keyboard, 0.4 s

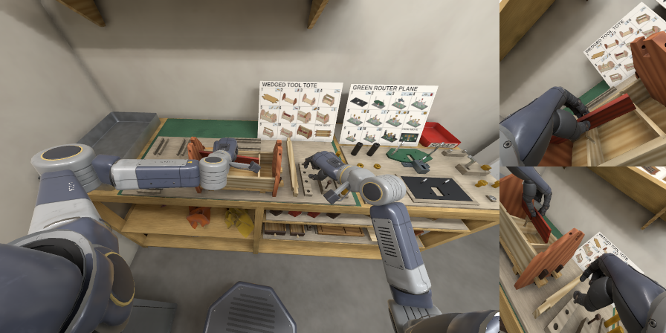R 213 463 384, -16 90 41, -39 -44 81, 11, tips 15 29 124, 15 66 125, 7 43 74, -10 40 66, -21 39 59. L -63 455 451, 3 90 44, -5 44 -90, 3, tips 14 -37 124, 24 -53 126, 6 -56 125, -10 -43 56, -22 -41 51. Base. Head 9 49. Camera 621, 0 75 66, 100 0 0

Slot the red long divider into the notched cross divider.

L> a4 f4 w1 i1 q6 x3
